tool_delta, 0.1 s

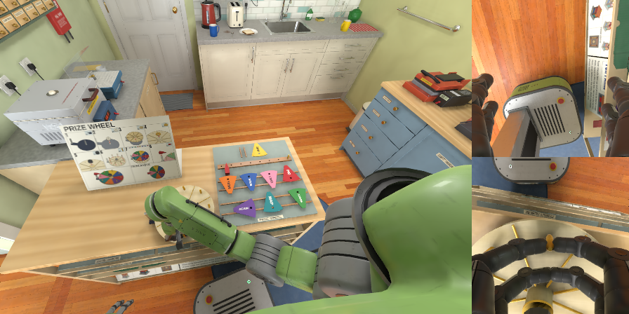R -182 710 201, 0 100 0, -93 0 -36, 3, tips 18 -9 130, 18 9 131, -18 6 129, -18 -6 129. L -413 928 -84, 0 100 0, -4 0 100, 126, tips 18 74 147, 18 -74 147, -18 -74 147, -18 74 147. Base. Head -20 52. Camera 1613, 2 79 62, 100 -2 0

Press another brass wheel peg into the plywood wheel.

R501499508500500500497t500510494i500482489m500485490r500514490 L500500500
